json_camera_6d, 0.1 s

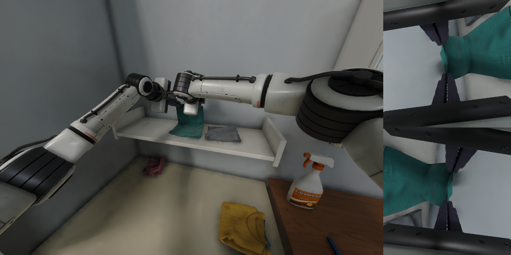R 32 -105 611, 19 4 98, 13 -99 2, 3. L -71 -118 638, 35 6 93, -13 99 -2, 3. Base. Head -3 24. Camera 1407, 0 -91 -41
{"right": {"position": [0.032, -0.105, 0.611], "rotation": [-0.974, -0.119, 0.195, 0.125, -0.992, 0.019], "gripper": 0.003}, "left": {"position": [-0.071, -0.118, 0.638], "rotation": [0.928, 0.113, -0.355, -0.126, 0.992, -0.015], "gripper": 0.003}, "base": [0.000, 0.000, 0.000], "head": [-0.052, 0.420]}

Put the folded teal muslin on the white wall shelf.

{"right": {"position": [0.032, -0.098, 0.606], "rotation": [-0.975, -0.116, 0.189, 0.122, -0.992, 0.020], "gripper": 0.000}, "left": {"position": [-0.072, -0.109, 0.632], "rotation": [0.931, 0.106, -0.349, -0.122, 0.992, -0.025], "gripper": 0.006}, "base": [0.000, 0.000, 0.000], "head": [-0.052, 0.420]}
